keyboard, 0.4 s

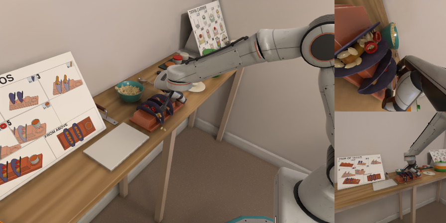R 89 604 908, 45 77 46, -71 0 70, 25, tips 23 34 155, 24 97 155, 9 64 89, -15 61 80, -31 60 72. Base. Camera 1491, 6 60 79, 100 -9 0

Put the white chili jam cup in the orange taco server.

> d1 r1 z2 thumb 0 -7 1 index -1 6 2
